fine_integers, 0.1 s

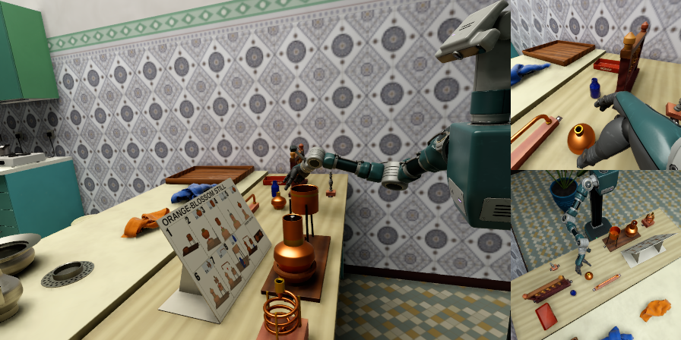R 676 -479 121, 60 17 -79, 28 -96 0, 92, tips 15 -6 125, 24 100 126, 6 100 126, -10 40 66, -21 39 59. Base. Camera 297 806 502, 37 -90 -22, -93 -37 -7
67553,-47932,12073,-28609,-4048,-9915,9192,1474,-648,12468,2376,10039,12582,637,10049,12564,-959,4029,6564,-2094,3871,5925,0,0,0

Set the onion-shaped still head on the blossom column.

67548,-48389,11627,-28595,-3760,-10050,9210,1480,-654,12470,2370,10034,12584,634,10064,12564,-964,4035,6565,-2069,3861,5921,6,3,1
